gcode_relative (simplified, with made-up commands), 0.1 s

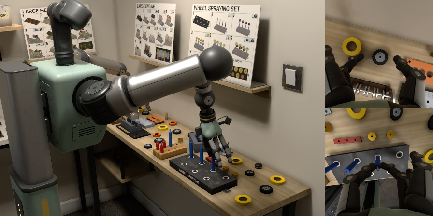R 507 -232 96, 12 -4 -99, -13 -99 2, 9, tips 0 -16 144, 23 78 145, 0 10 146, -23 78 145. L 709 612 44, 51 7 -86, 12 -99 -1, 71, tips 0 45 145, 23 -102 129, 0 -44 147, -23 -102 129. Base. Camera -371 -1229 718, 52 80 -31, 83 -56 -5

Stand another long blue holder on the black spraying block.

T1 G91 G1 X0.0 Y-0.1 Z0.4 A0.0 B0.0 C0.0 S9.0
T1 M100 (thumb) 0.0 -1.5 0.5
T1 M100 (middle) 0.0 1.9 0.3
T2 G91 G1 X0.0 Y0.0 Z0.0 A0.0 B0.0 C0.0 S72.0
